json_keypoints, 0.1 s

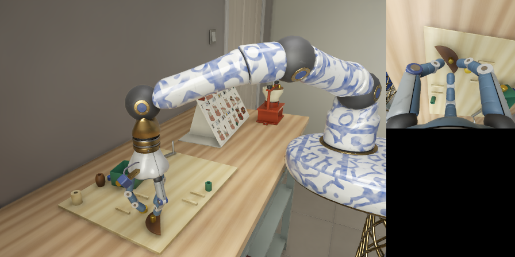R 446 484 67, 0 0 -100, 92 -40 0, 29, tips 0 -22 147, 19 11 147, -19 11 146. Base. Camera 76 927 475, 46 -81 -35, -87 -49 -2
{"arm": {"points": [446.5, 483.5, 186.9, 423.9, 493.5, 67.0, 468.4, 474.2, 66.8], "thumb": [0.0, -22.4, 146.8], "index": [19.0, 11.2, 146.5], "middle": [-19.3, 11.1, 146.4]}, "base": [0.0, 0.0, 0.000]}

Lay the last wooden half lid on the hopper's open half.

{"arm": {"points": [446.7, 482.3, 169.6, 423.9, 492.4, 49.7, 468.8, 472.9, 49.5], "index": [19.3, 11.3, 146.7], "middle": [-19.6, 11.3, 146.5]}}
